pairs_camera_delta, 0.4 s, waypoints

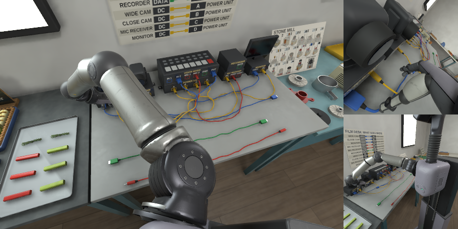R -279 -44 743, -2 46 89, 96 -24 14, 79, tips 14 -8 104, 18 87 105, 4 80 106, -9 34 55. Base. Head -77 53. Camera 630, 0 -60 -80

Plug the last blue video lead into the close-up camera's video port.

position x=+5 y=+6 z=-5 rotation rx=-0.1 ry=-0.9 rz=-1.2 grip=-6 thumb thumb_x=-2 thumb_y=+6 thumb_z=+1 index index_x=+2 index_y=-7 index_z=+0 middle middle_x=+1 middle_y=-2 middle_z=-1 ring ring_x=+0 ring_y=+0 ring_z=+0 | base forward=+0 left=+0 turn_left=+0.0 | head pan=+0.1 tilt=+0.0
